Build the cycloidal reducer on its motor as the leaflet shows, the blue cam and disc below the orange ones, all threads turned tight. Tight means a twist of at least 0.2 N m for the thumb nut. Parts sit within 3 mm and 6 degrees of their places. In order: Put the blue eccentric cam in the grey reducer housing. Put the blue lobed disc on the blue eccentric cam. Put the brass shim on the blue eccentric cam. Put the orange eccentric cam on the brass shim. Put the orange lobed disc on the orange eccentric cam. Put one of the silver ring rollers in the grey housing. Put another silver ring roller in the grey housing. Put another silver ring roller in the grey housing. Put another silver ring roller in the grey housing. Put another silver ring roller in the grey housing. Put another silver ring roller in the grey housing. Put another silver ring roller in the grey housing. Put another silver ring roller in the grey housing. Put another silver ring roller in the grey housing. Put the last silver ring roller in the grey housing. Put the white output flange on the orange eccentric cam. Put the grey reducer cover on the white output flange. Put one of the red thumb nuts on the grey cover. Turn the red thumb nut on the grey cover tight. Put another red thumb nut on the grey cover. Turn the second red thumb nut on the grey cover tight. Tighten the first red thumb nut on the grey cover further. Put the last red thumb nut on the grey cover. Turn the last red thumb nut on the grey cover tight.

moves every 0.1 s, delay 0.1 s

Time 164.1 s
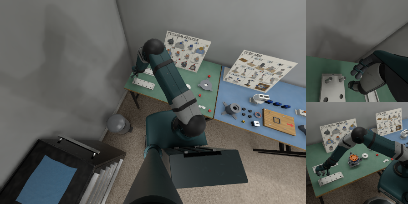C569 R461711401501600499449501586014t515532624i524561626m507562625e504582336

R497525500
R500521500
R501513500
hold
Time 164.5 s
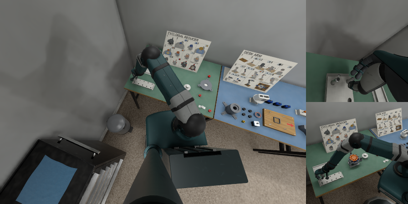C569 R460720401500600500448500586014t515532624i524561626m507562625e502592338

hold
hold
R500500500t500505500i500494500m500495500
hold
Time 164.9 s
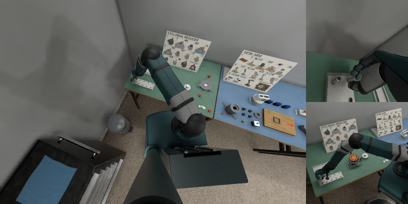C569 R460721401500600500448500586014t515532624i524561626m507562625e502593339

Rt500505500i500493500m500494500
Rt500505500i499493500m500494500
Rt500503500m500494500
Rt500504499i499497499m499499499
